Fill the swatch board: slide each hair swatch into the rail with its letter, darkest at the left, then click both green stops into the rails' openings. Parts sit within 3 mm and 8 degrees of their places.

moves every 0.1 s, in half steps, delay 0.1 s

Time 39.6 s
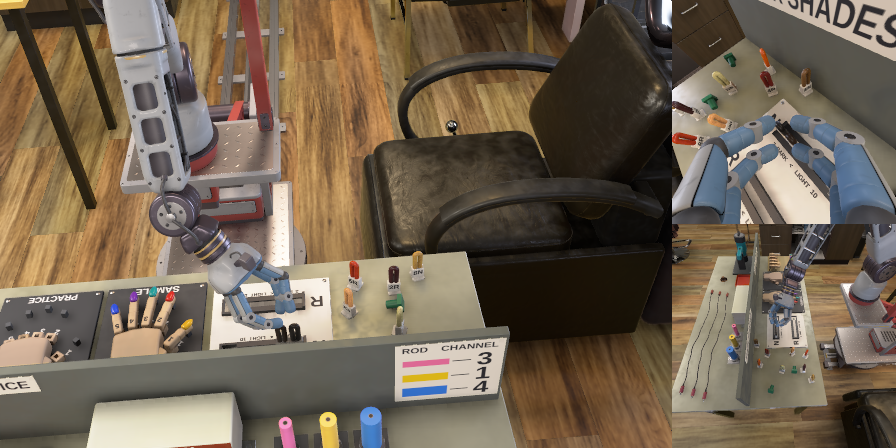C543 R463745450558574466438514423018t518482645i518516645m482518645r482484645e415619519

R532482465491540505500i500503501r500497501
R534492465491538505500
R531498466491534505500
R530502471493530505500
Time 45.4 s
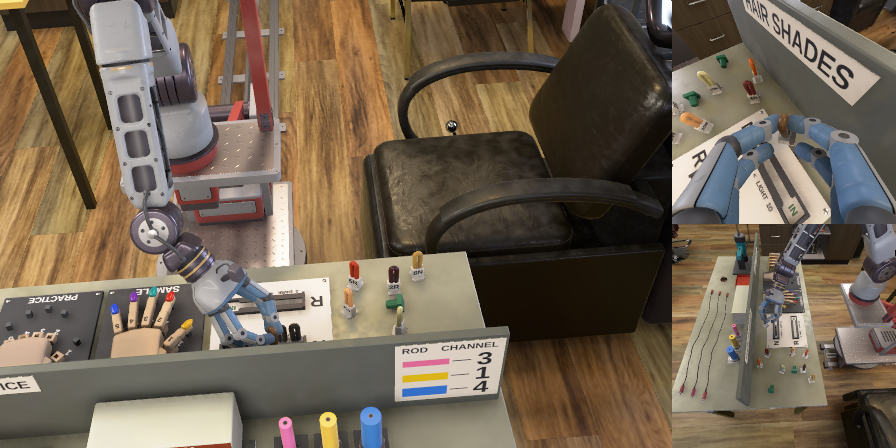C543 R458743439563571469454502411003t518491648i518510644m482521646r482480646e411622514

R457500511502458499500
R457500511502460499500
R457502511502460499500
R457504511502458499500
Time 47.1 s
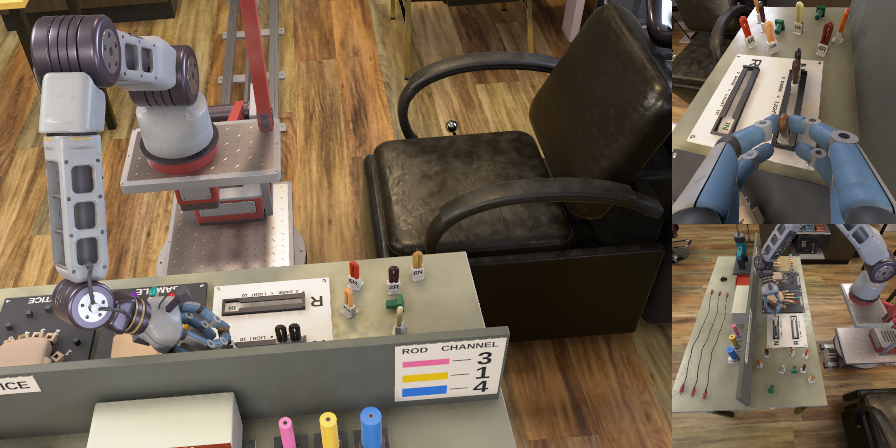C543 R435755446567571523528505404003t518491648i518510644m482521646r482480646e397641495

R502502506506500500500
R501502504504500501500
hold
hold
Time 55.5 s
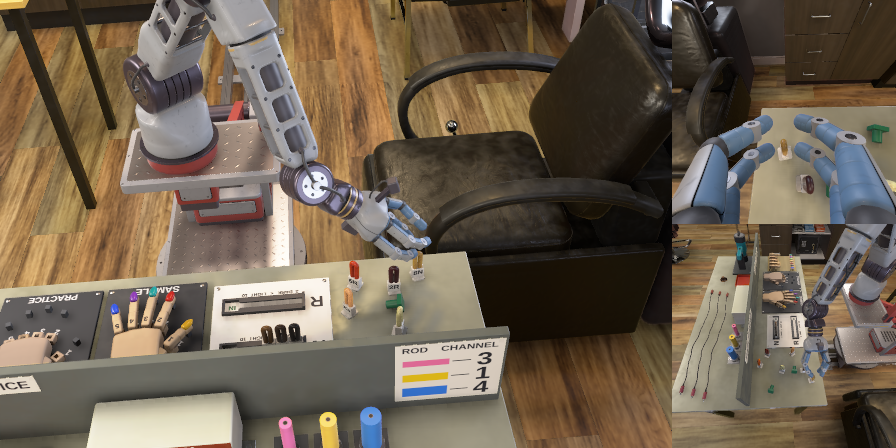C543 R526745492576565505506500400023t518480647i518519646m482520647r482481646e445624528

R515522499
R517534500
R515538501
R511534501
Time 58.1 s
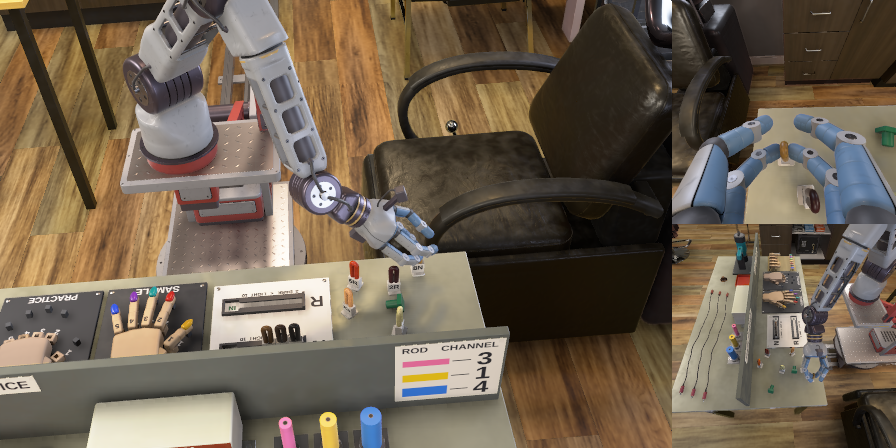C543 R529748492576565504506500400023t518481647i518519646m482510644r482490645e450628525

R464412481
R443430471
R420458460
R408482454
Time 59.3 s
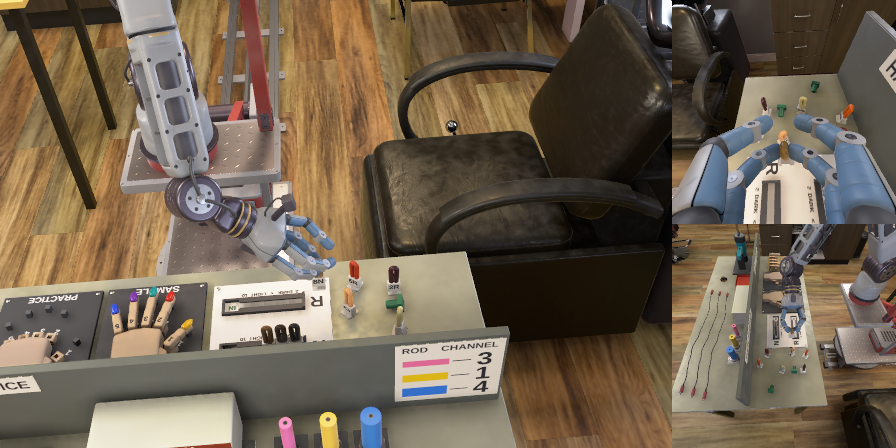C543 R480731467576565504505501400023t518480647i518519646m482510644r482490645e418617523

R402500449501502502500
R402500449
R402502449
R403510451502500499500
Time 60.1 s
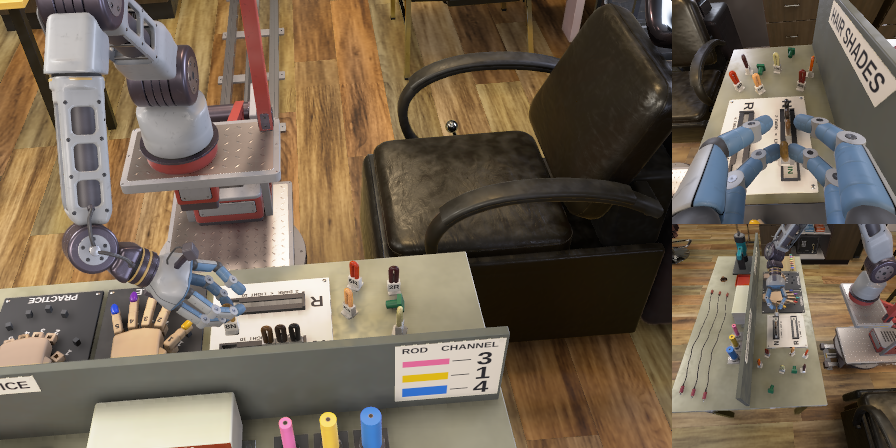C543 R443738449576565504504502400023t518480647i518519646m482510644r482490645e399625510

R494558496501502502500
R497540499
R500518500
R500506500
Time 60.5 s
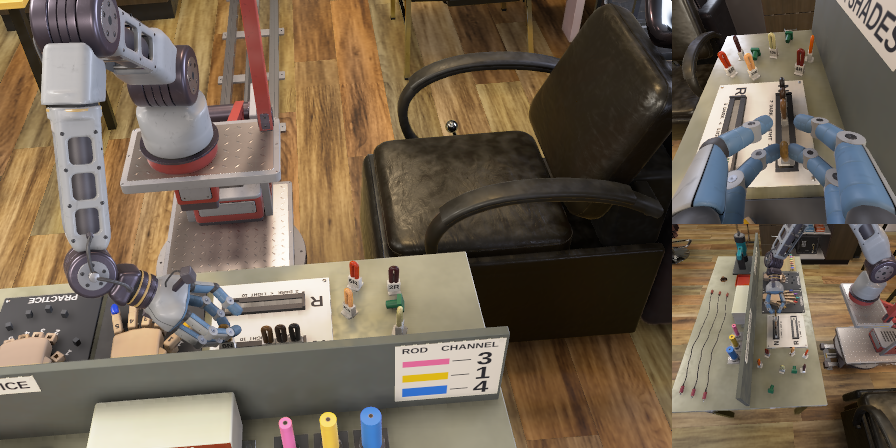C543 R441749448575566504503502400023t518480647i518519646m482510644r482490645e397632503

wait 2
R500500500
R499502498500498500500
R497506499
R499510498
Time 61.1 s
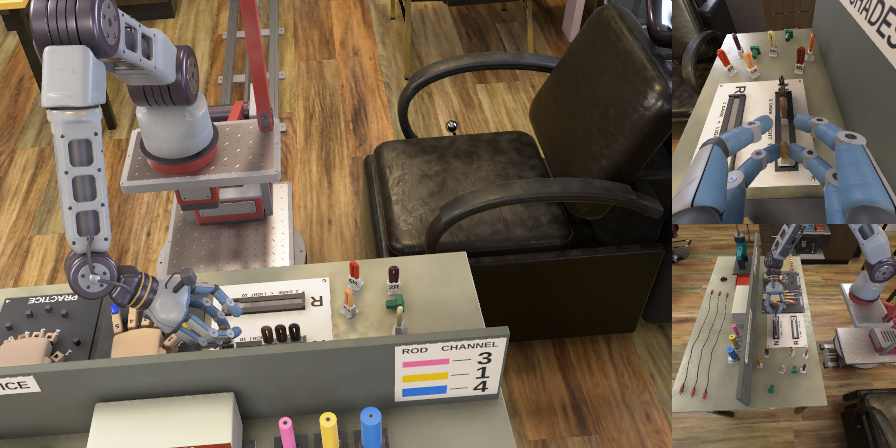C543 R441749448575566504504502400023t518480647i518519646m482510644r482490645e397633502

R500512500
R500512500
R500510500
R500510500
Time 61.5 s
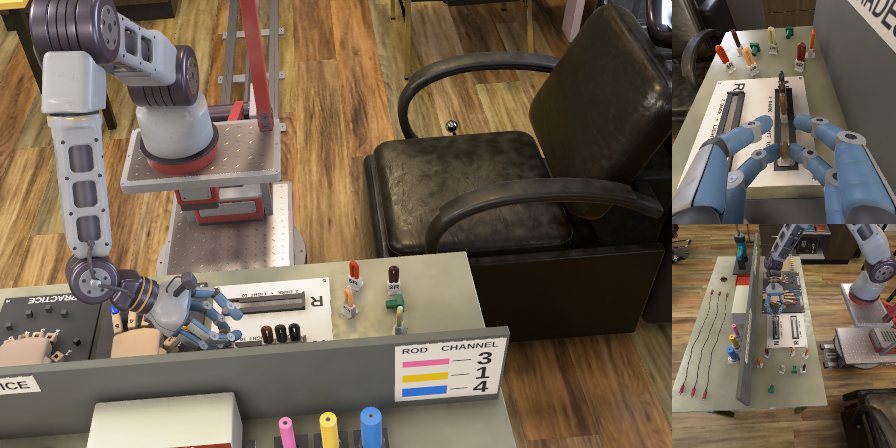C543 R441752448575566504504502400023t518480647i518519646m482510644r482490645e397634501

R500500500
hold
hold
hold
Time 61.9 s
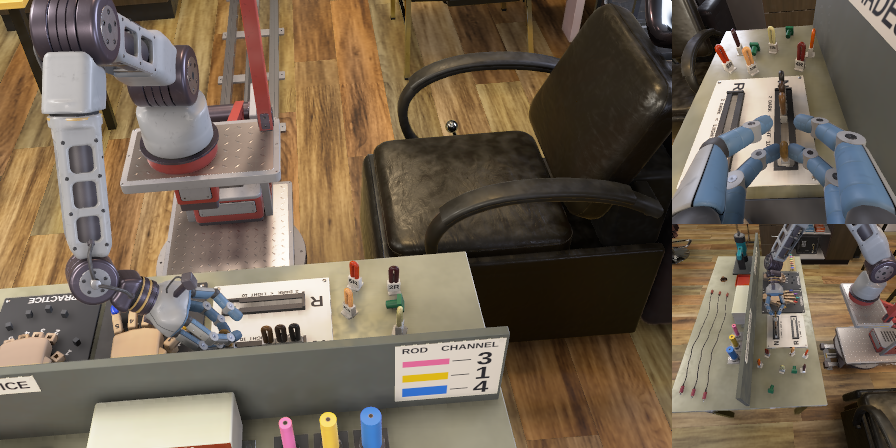C543 R441752448575566504504502400023t518480647i518519646m482510644r482490645e397634501

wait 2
Rm500491496r500509496
Rm500496499r500504499
Rm500500501r500500501
Rt500499500i500501500m500501500r500499500
hold
Rt500498500i500502500m500501499r500499499
Rt500497500i500503500m500502500r500498500
Rt500494500i500506500m500508500r500492500
Rt500496500i500505500m500511501r500488501
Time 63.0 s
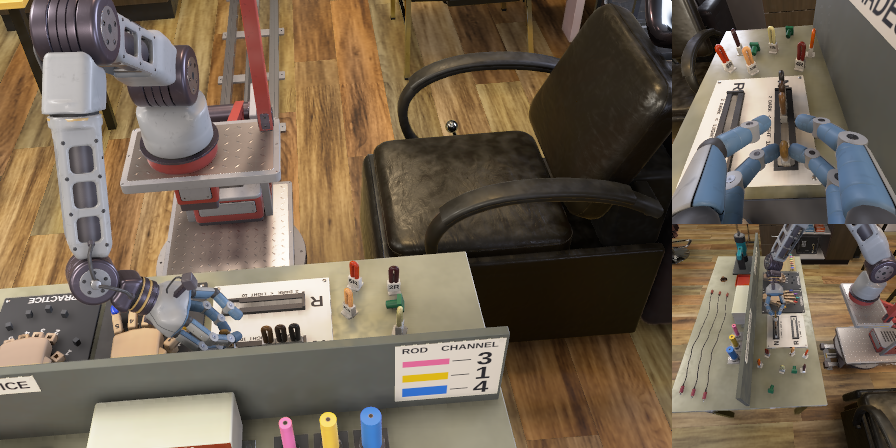C543 R441752448575566504504502400028t518478647i518521647m482512644r482488645e397634501

Rt500498500i500503500m500510501r500489501
Rm500507502
R492504503503508501500r500496501
R481512507508520504500m500502501
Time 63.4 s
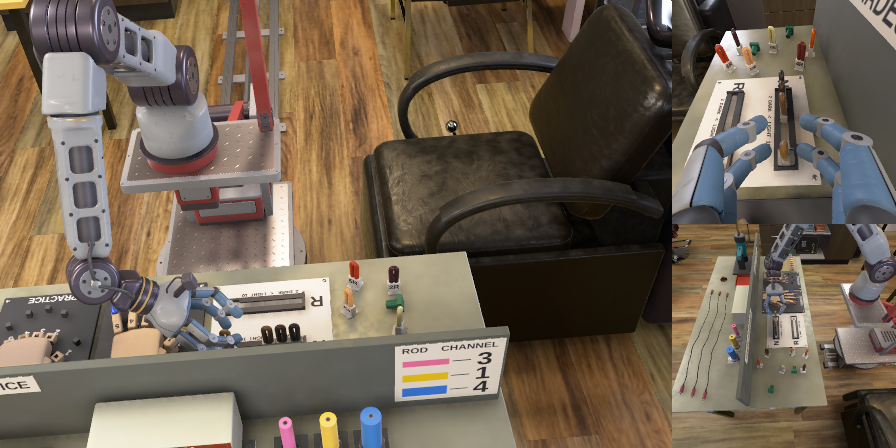C543 R441752448575566504504502400035t518475647i518525647m482523646r482477646e397634501

R478516510513532506500m500501500
R482516508513536508500m500501500
R489516510513538508500
R493516509513538508500
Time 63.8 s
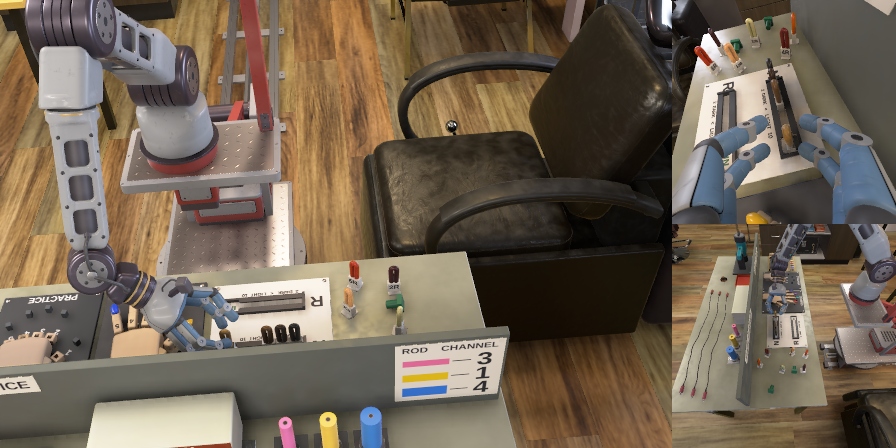C543 R437755449572569494482510402035t518475647i518525647m482525646r482475646e396632503

R501518508515540507500
R507516508513538508500
R511512507510528505500
R512506504
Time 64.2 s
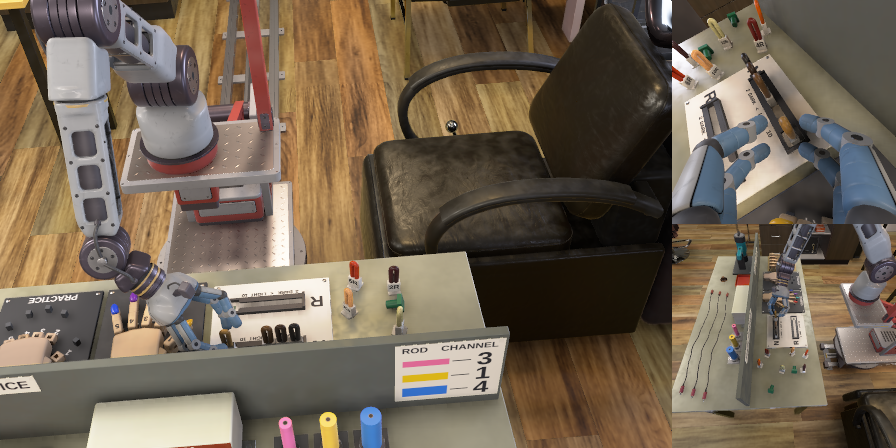C543 R437759450565573482456518412035t518475647i518525647m482525646r482475646e398629506

R520504502
R530502502
R537502502
R541500503
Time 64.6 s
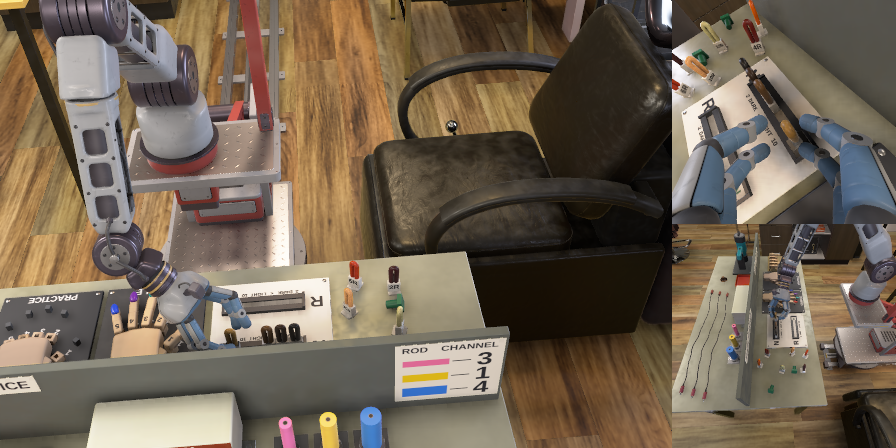C543 R442759451565574481453519414035t518475647i518525647m482525646r482475646e401629506

R539500503
R539500503
R530502502
R523502500
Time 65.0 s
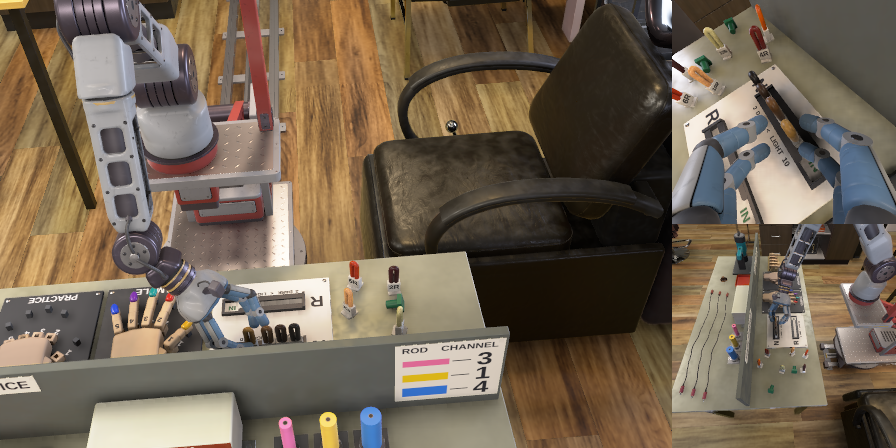C543 R450759451565574481453519414035t518475647i518525647m482525646r482475646e406629506

hold
R504500501
hold
hold
R497482499t500501500i500499500m500499500
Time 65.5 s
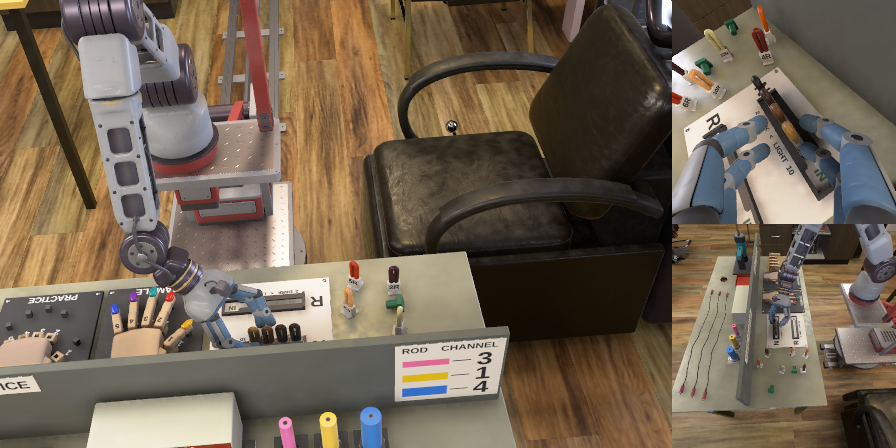C543 R452759451565574481453519414035t518475647i518525647m482526647r482475646e407629506

R494462500500502500500t500504500i500496500r500504500
R496436501498508501500t500503499i500495499m500495499r500505499
R507426502496516501500t500507498i500490497m500489497r500511497
R531430504494526500500t500508498i500489497m500487497r500511497
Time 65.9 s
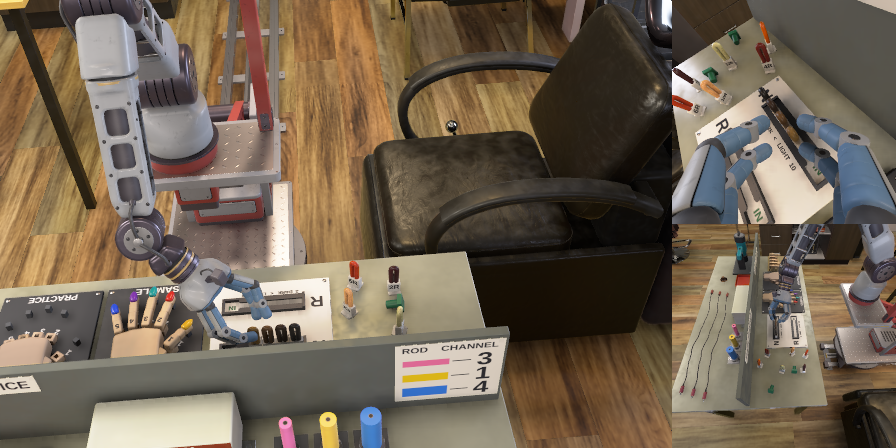C543 R451751451564574478450518415028t518478646i518522646m482524646r482479646e407624511

R555450506491532499500t500501501i500500501m500500501r500499501
R571472509491536499500t500503499i500495499m500495499r500505499
R575488510492536501500t500496501i500506502m500505502r500494502
R572498511492532501500
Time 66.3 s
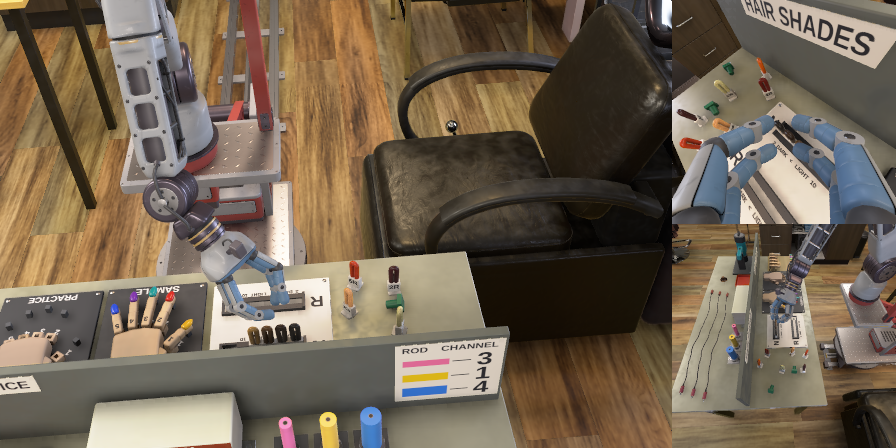C543 R462741452557572460433514428017t518483645i518515645m482517645r482485645e413616524

R567500511492530501500
R562500508492530501500t500499501
R562500508492528503500
R560500507492528503500
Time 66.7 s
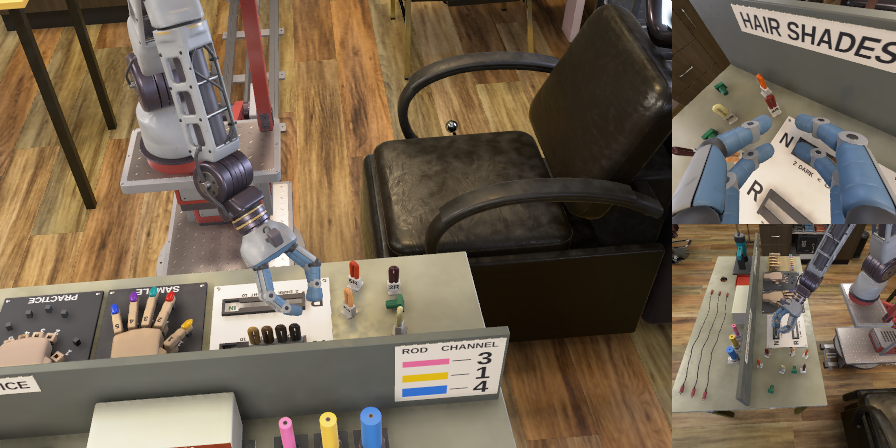C543 R476741454547570446419510442025t518479646i518520646m482520646r482480646e424615529

R560500507492528503500
R560500507492528503500
R561500506492528503500
R564502507492530503500
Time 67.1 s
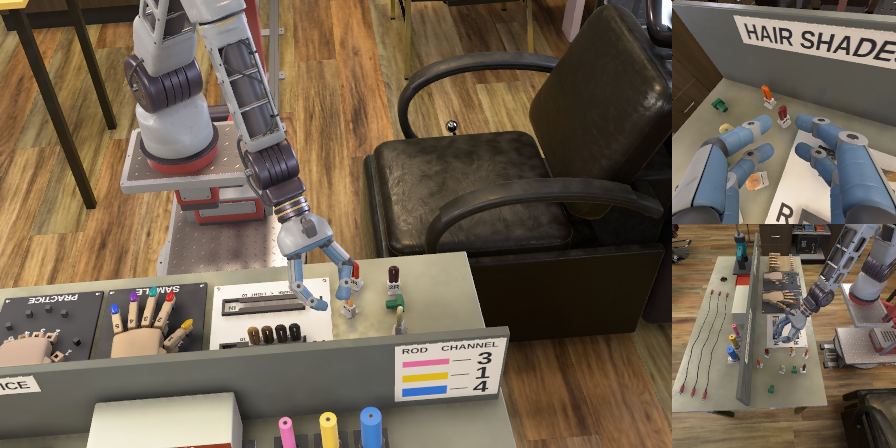C543 R488741455535568435410506458025t518480647i518520646m482520646r482480646e436616533

R568502508492532503500
R575504510493534505500
R580506510493536505500
R578510511493530505500
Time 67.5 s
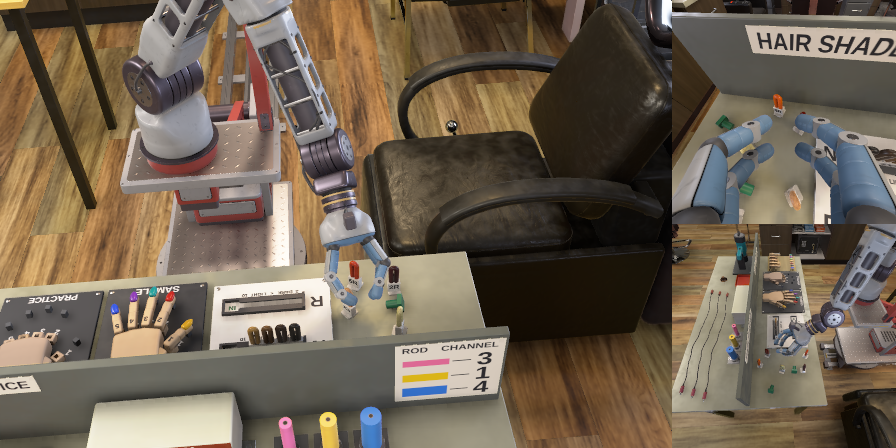C543 R502742457518565426402502478025t518480647i518520646m482520646r482480646e449621537

R571512509495522504500
R556512508499512503500
R538510506500506500500
R518506502
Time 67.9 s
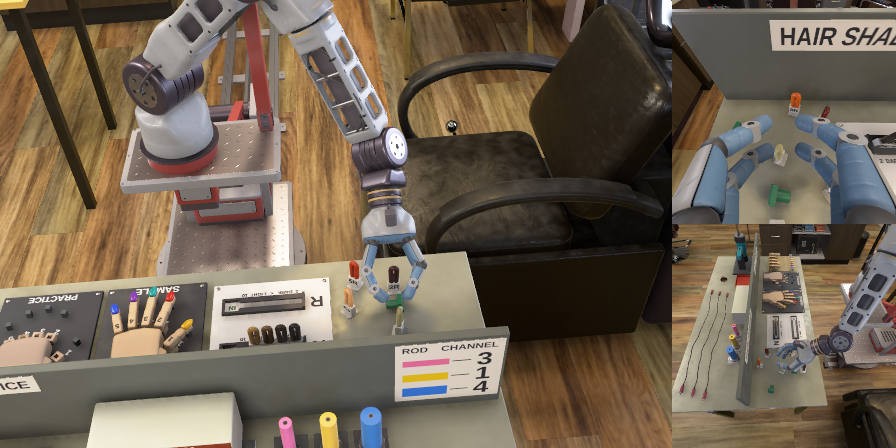C543 R515744459506563423400500492025t518480647i518520646m482520646r482480646e463629539

R506504500500500500500
hold
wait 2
R499510496
R499522492
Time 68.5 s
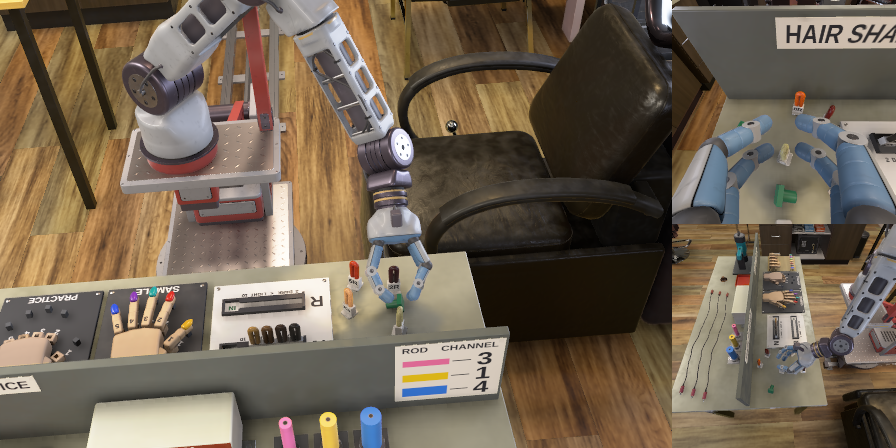C543 R517744459506563423400500492025t518480647i518520646m482520646r482480646e464630539

R501536489500498500500
R501538491
R501534496
R499524498
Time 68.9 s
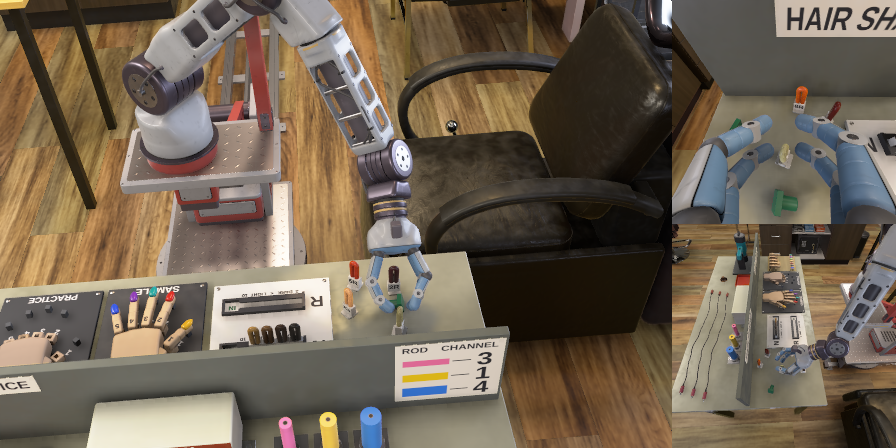C543 R517750457507563423400500491025t518480647i518520646m482520646r482480646e467634536

hold
R500504500
hold
hold
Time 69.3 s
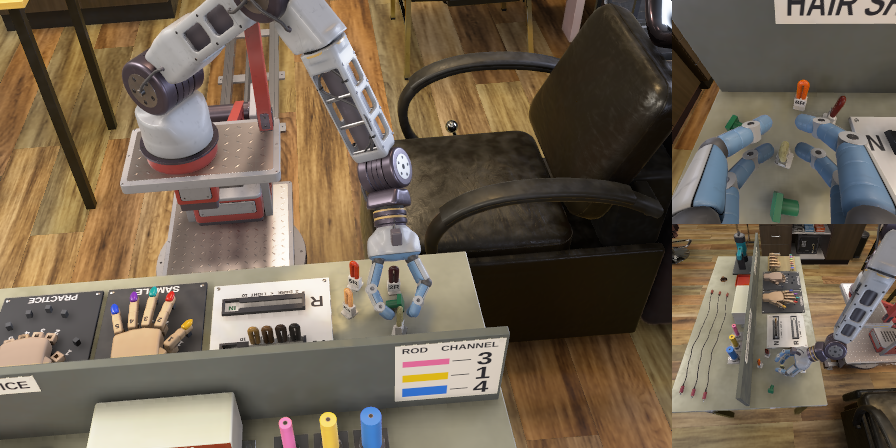C543 R517753457507563423400500491025t518480647i518520646m482520646r482480646e468636535

Rm500489498r500510498
Rm500488497r500511497
Rm500488496r500511497
Rm500489496r500511497
Rm500489496r500510497
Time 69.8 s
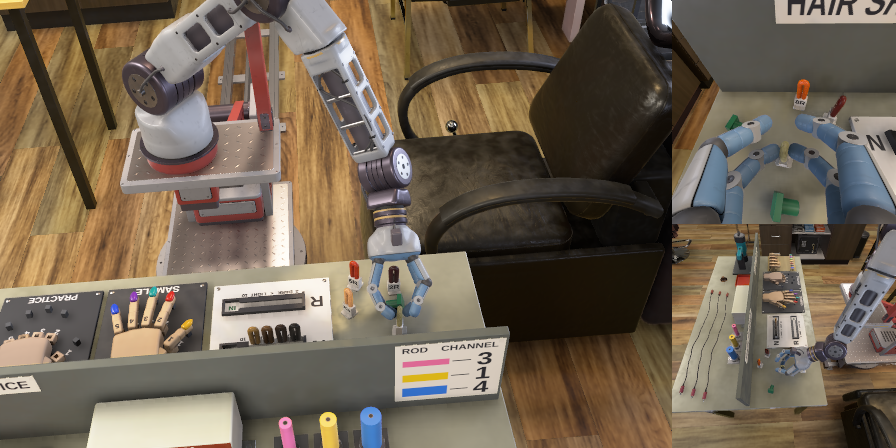C543 R517753457507563423400500491025t518480647i518520646m482511644r482489644e468636535

Rr500510496
Rm500489495
Rr500510496
hold
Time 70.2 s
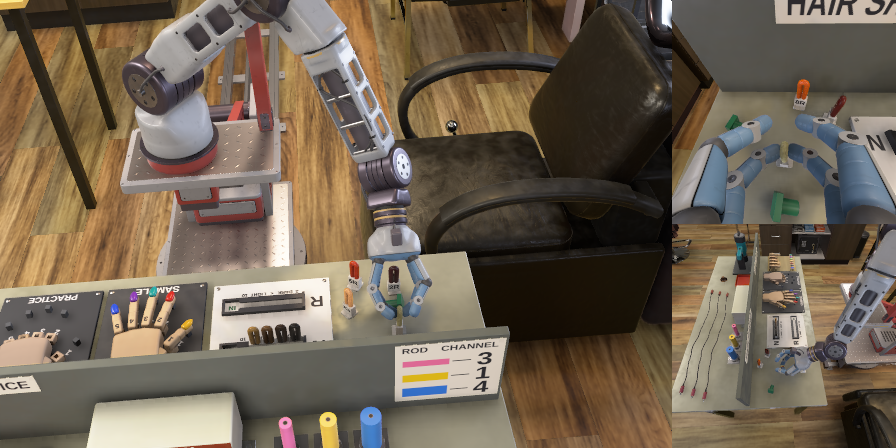C543 R517753457507563423400500491025t518480647i518520646m482510644r482490644e468636535

hold
R500480500
R500454500500498500500
R498422501500490500500
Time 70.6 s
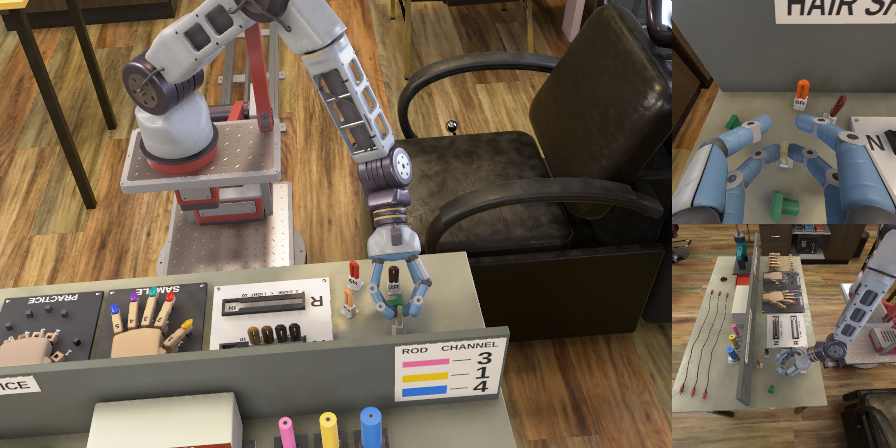C543 R517753457507563423400500491025t518480647i518520646m482509644r482490644e468635536

R495406498500482500500
R482402496500472500500
R468420494502464499500
R451442492502460499500
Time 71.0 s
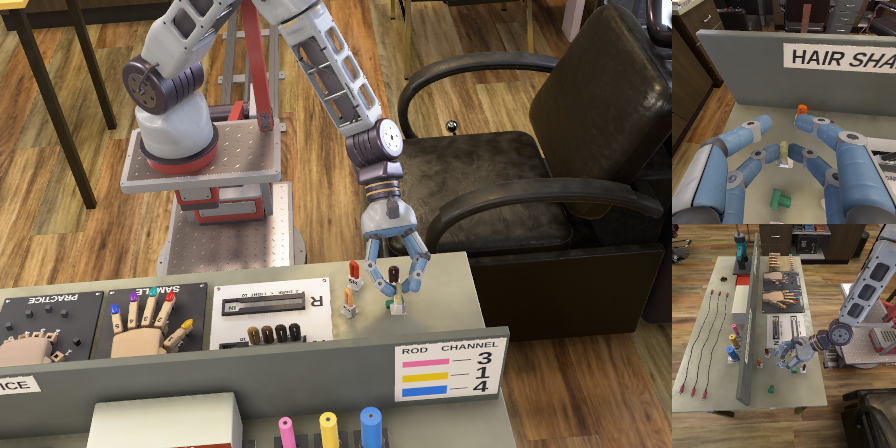C543 R516735457516563424402500480025t518480647i518520646m482509644r482490644e456623540

R440462491500462500500
R438480492500466500500
R444492492500470500500
R449500492502472499500
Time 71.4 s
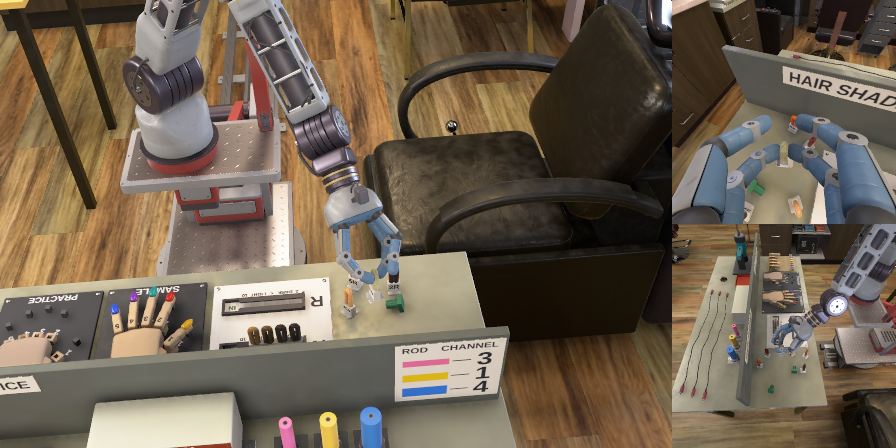C543 R505726455535563430411500455025t518480647i518520646m482509644r482490644e440614542

R449500494500474500500
R451500494500476500500
R453500493500474500500
R451500492500472500500
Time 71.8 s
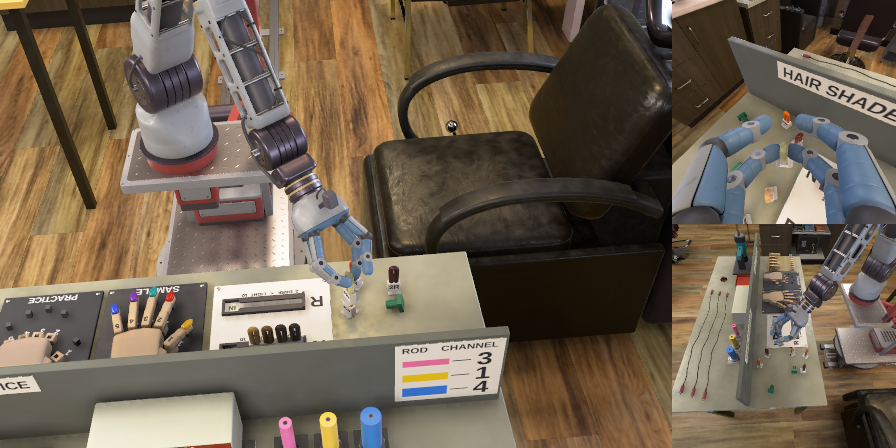C543 R495726454546563438420500440025t518480647i518520646m482509644r482490644e431612540

R447500493502472499500
R440500493502468499500
R433500491500464500500
R427500489500462500500
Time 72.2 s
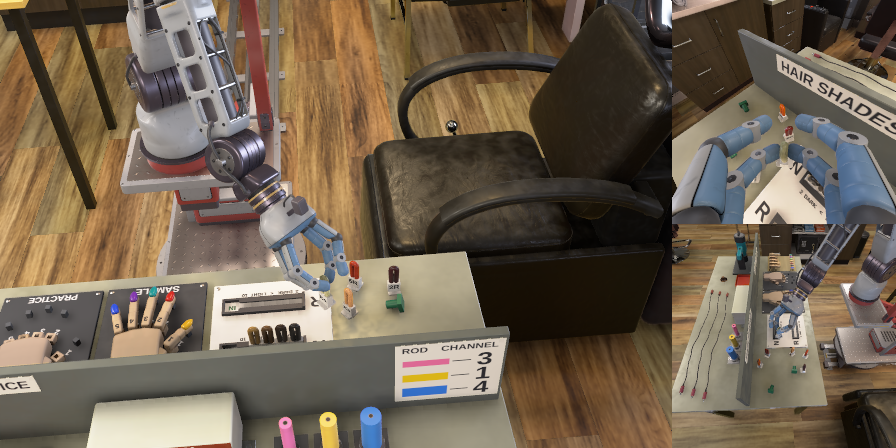C543 R484726452558563448433500426025t518480647i518520646m482509644r482490644e423611536

R424500488500460500500
R420500490500458500500
R418502490501458502500
R420502488503458501500
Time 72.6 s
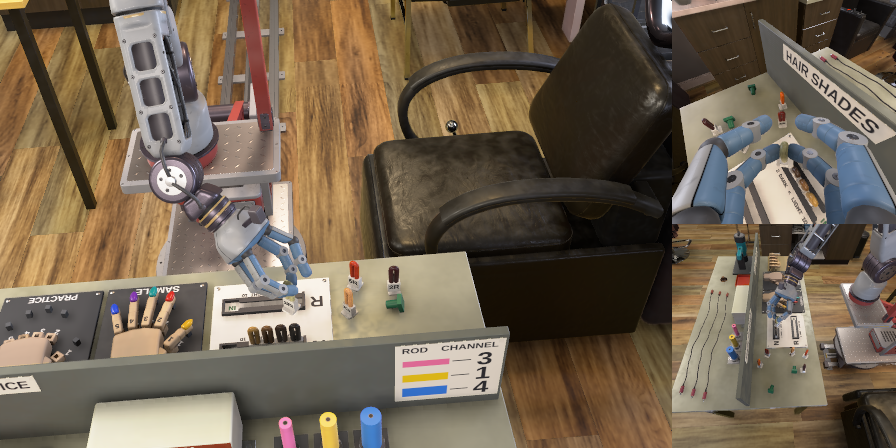C543 R469726450570563465455500410025t518480647i518520646m482509644r482490644e412612530

R420502488502458499500
R420510488500458500500
R422520489500458500500
R435540489500458500500
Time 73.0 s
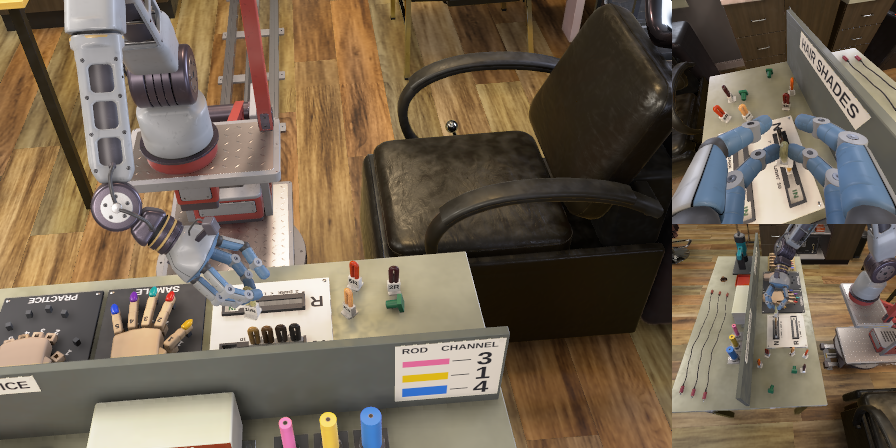C543 R452726449576563487483500401025t518480647i518520646m482509644r482490644e403617521

R449560492500458500500
R468576494500466500500
R484582497500476500500
R496572499500488500500
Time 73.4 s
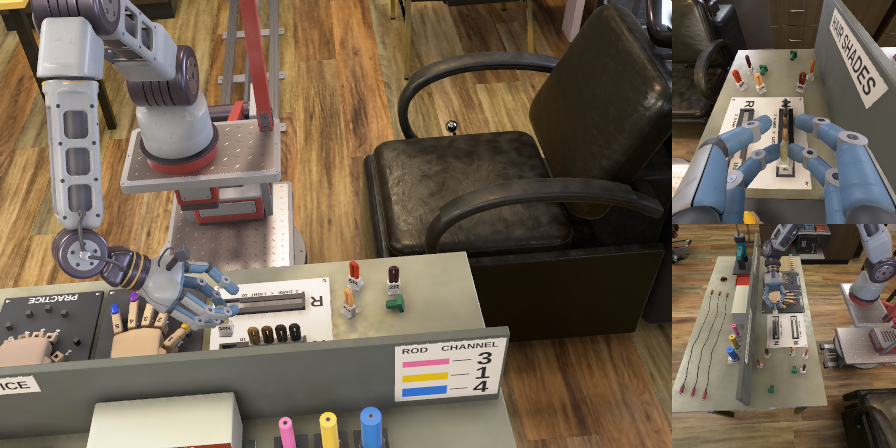C543 R441737448577564508511500401025t518480647i518520646m482509644r482490644e397628507

R500554500
R502530499
hold
hold
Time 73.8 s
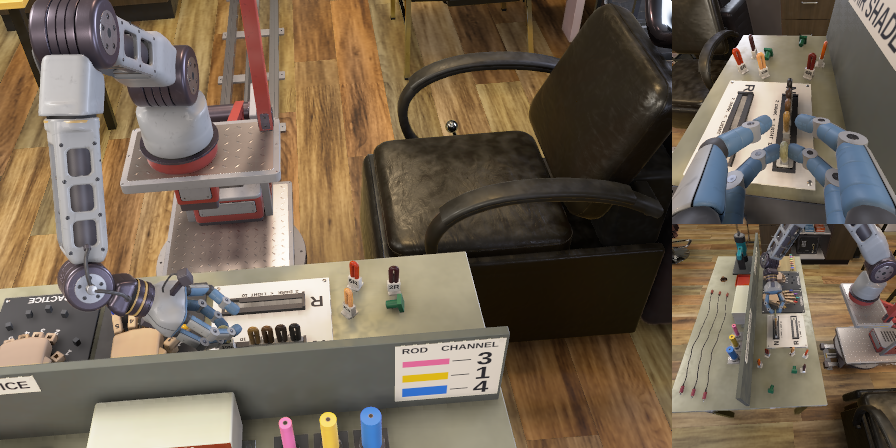C543 R441749448576563513516500401025t518480647i518520646m482509644r482490644e397636500

hold
R500500500
R499502503
R499506503501498502500
R498510501
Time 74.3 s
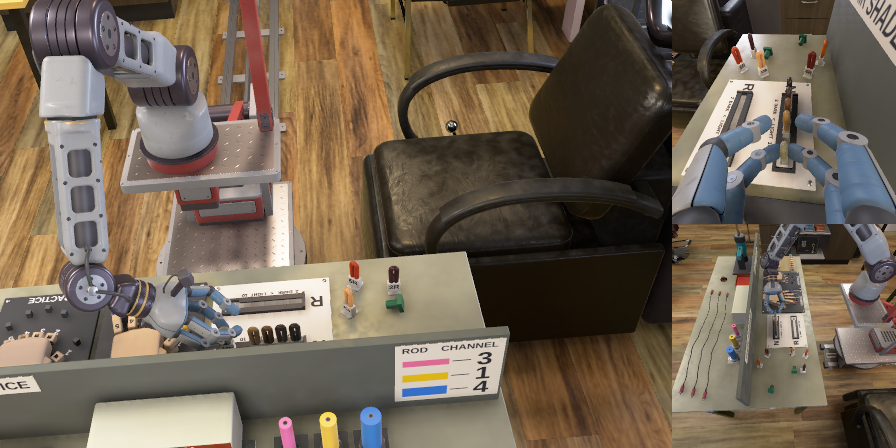C543 R441749448576564512516500401025t518480647i518520646m482509644r482490644e397636500

R500512500
R500512500
R500512500
R500510500
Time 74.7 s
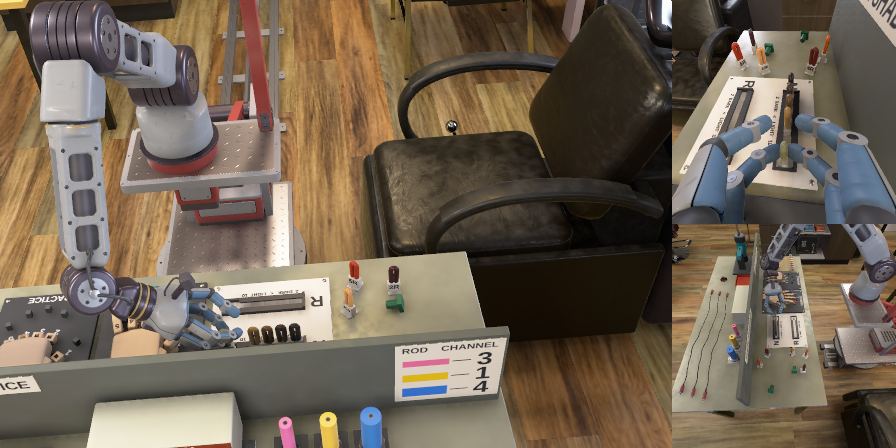C543 R441751448576564513517501401025t518480647i518520646m482509644r482490644e397637499

R500498500
hold
hold
hold
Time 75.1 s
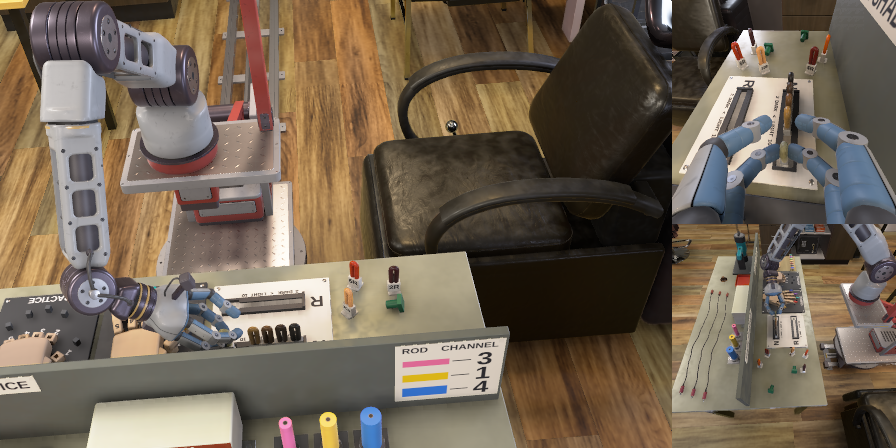C543 R441751448575564513517500401025t518480647i518520646m482509644r482490644e397637499

R500500500
hold
Rm500494498r500506498
Rm500499500r500501500
Rt500499500m500501500r500499500
Ri500501500
Rt500498500i500502500m500501500r500499500
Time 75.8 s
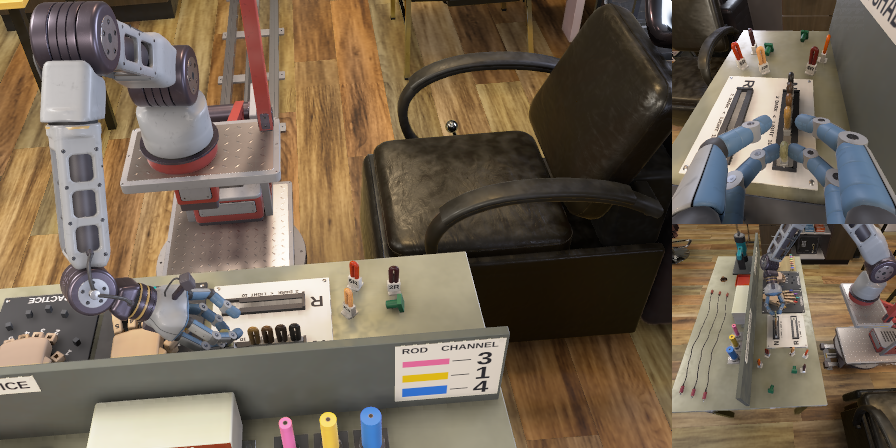C543 R441751448576564513517501401025t518479647i518520646m482511644r482489645e397637499

Rt500498500i500503500r500499500
Rt500495500i500505500m500504500r500495500
Rt500496500m500511501r500490501
Rt500498500m500511501r500489501
Ri500500501m500510502
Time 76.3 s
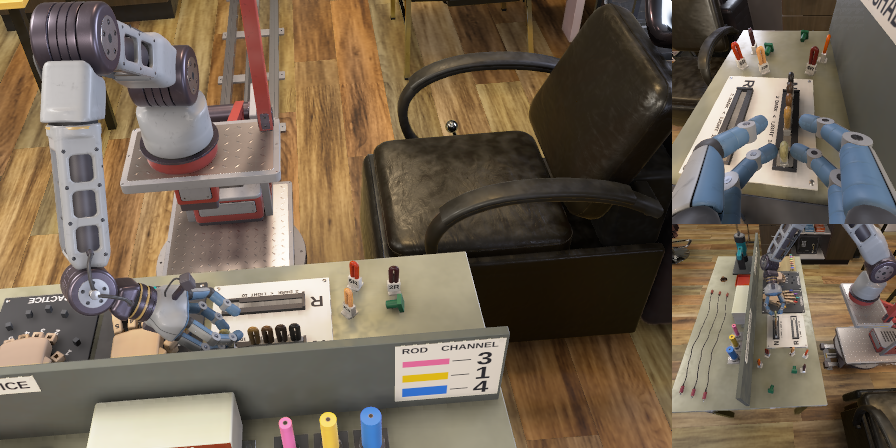C543 R441751448576564513517501401035t518474647i518525646m482517645r482482645e397637499

R496502501502506499500i500499500r500495501
R487504505505514502500i500499500r500497501
R479508507508524506500
R482510508511532507500m500501500
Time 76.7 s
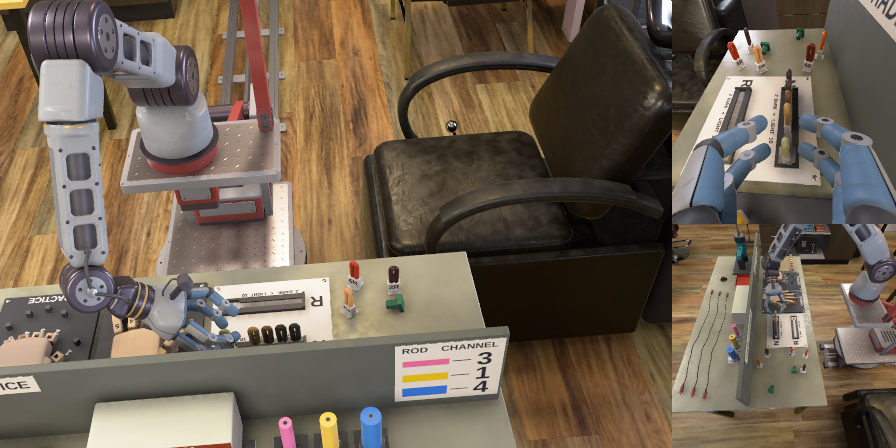C543 R439752448576565510511503401034t518475647i518525647m482524646r482476646e396637499

R486512509511538509500
R490512508511540509500
R494514508513540508500
R498516507513540508500
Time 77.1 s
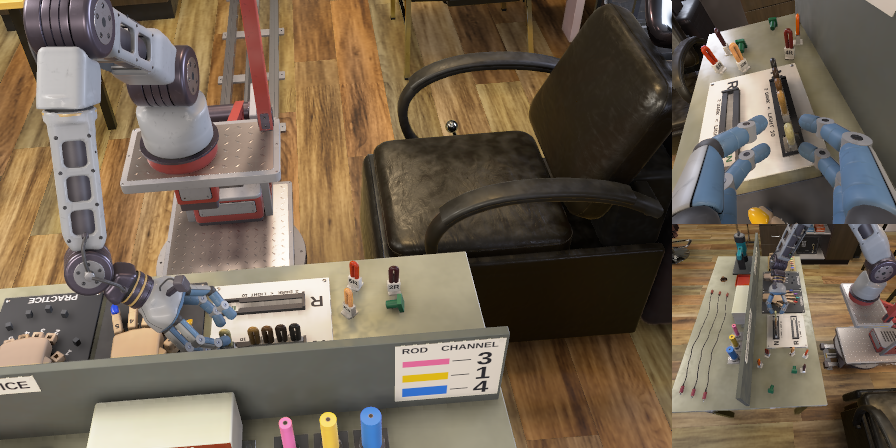C543 R436755450573568496484511402034t518475647i518525647m482525646r482475647e395633503

R503516508511538509500
R506520506511538509500
R508518504511532507500
R511510502506518504500
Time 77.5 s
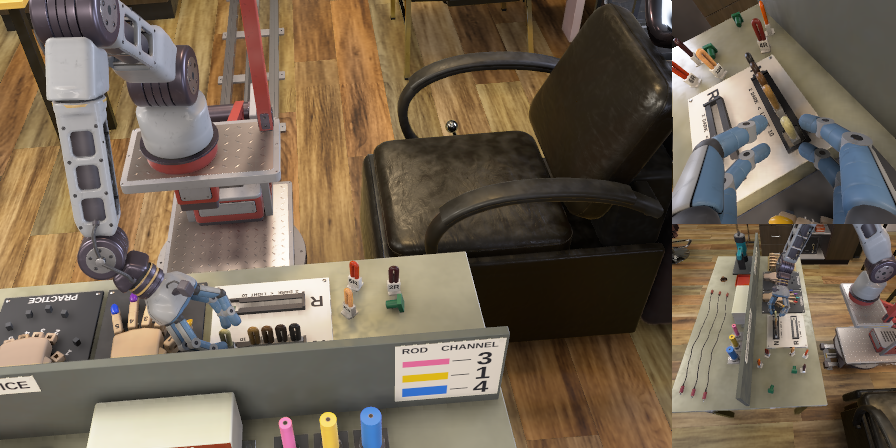C543 R437758450566573483458518411034t518475647i518525647m482525646r482475647e397629506

R515502501
R524502502
R526502502
R530502502
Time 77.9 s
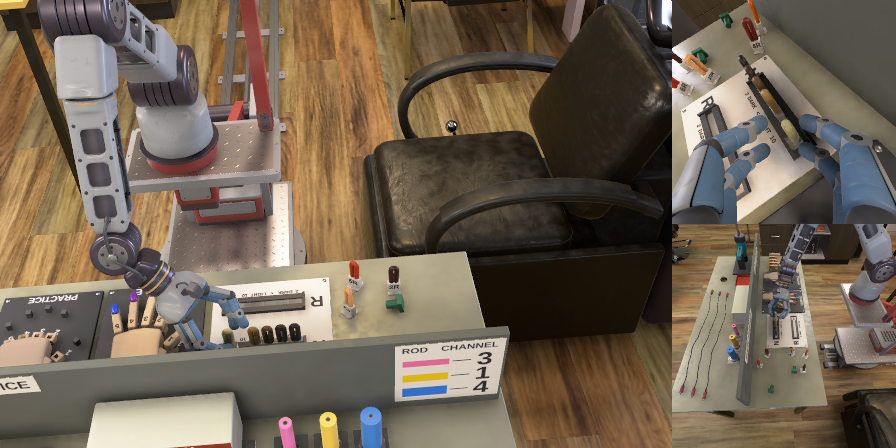C543 R440759451565574481453518413034t518475647i518525647m482525646r482475647e400629506

R526500502
R522502501
R513500502
hold
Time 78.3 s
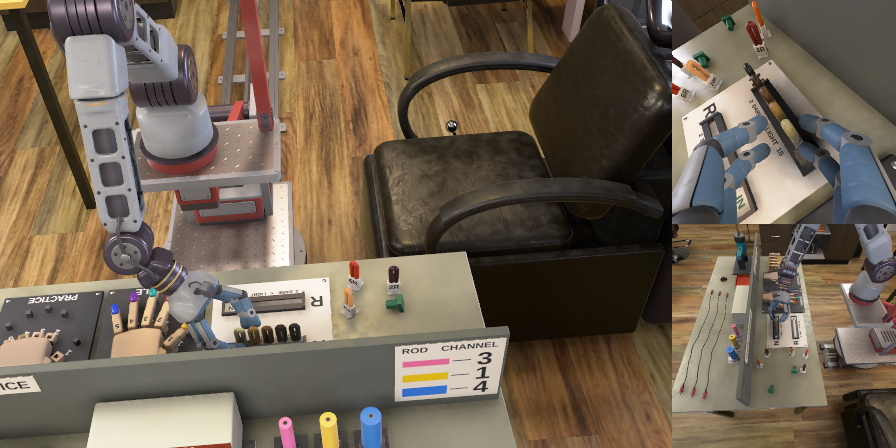C543 R445760451565574481453518413034t518475647i518525647m482526647r482475647e403629506

hold
Rm500498500
Rm500497500
Rt500502500i500499500m500499500r500501500
R495500498t500505500i500495500r500505500
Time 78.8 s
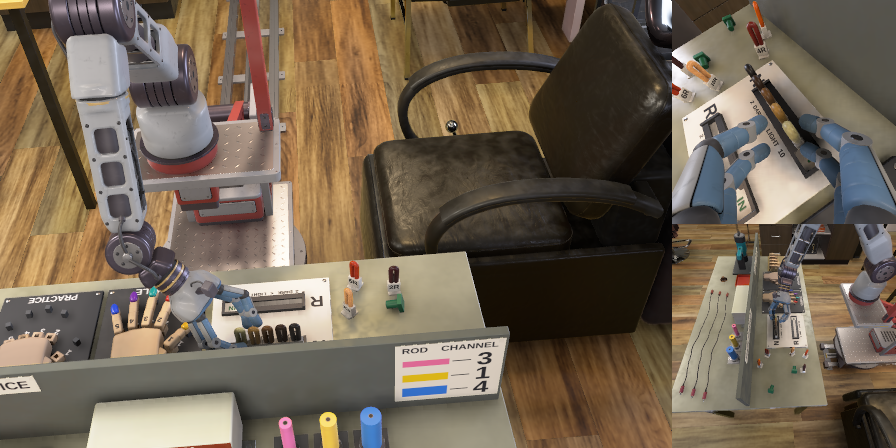C543 R446759451565574481453518413034t518475647i518525647m482527647r482475647e404629506

R489496498t500505500
R487480500t500505500i500495500m500500499r500505500
R494460502t500506498i500492498m500490498r500508498
R505430502500498500500t500501500i500499500m500499500r500501500
